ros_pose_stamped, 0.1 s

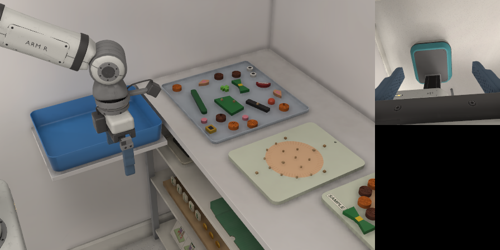R 415 -99 1127, 0 0 -100, 0 -100 0, 110. Base. Camera 203 -940 1808, 33 74 -58, 90 -43 -3
pose: {position: {x: 0.4149, y: -0.0988, z: 1.1274}, orientation: {x: 1.000, y: 0.000, z: 0.001, w: 0.000}}
gripper: {position: 0.1100}
base: {forward: 0.0000, left: 0.0000, turn_left: 0.000}

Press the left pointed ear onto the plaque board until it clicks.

pose: {position: {x: 0.4158, y: -0.0987, z: 1.1273}, orientation: {x: 1.000, y: 0.000, z: 0.000, w: 0.000}}
base: {forward: 0.0342, left: 0.0000, turn_left: 0.000}
